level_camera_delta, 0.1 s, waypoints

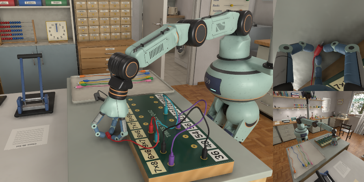R -94 434 673, -22 97 -7, 91 23 34, 27, tips 0 -22 133, 19 11 132, -18 10 132. Base. Camera 436, 0 37 93, 100 0 0

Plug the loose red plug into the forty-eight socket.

R500503500500500499501t500500500i500500500m498501501 B500500500
